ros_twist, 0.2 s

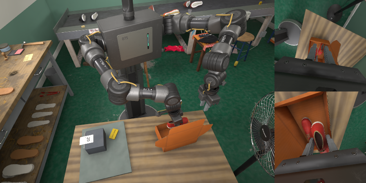R 526 73 116, 2 21 -98, -99 11 0, 40. L 560 212 237, 0 0 -100, 99 -11 0, 26. Base. Camera 929 -266 919, -67 20 -72, 36 93 -8

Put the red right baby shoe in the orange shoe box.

right_twist: {linear: {x: 0.001, y: 0.001, z: -0.107}, angular: {x: 0.00, y: 0.00, z: 0.00}}
right_gripper: {position: 0.037}
left_twist: {linear: {x: 0.000, y: 0.000, z: 0.000}, angular: {x: 0.00, y: 0.00, z: 0.00}}
left_gripper: {position: 0.026}
cmd_vel: {linear: {x: 0.000, y: 0.000}, angular: {z: 0.00}}
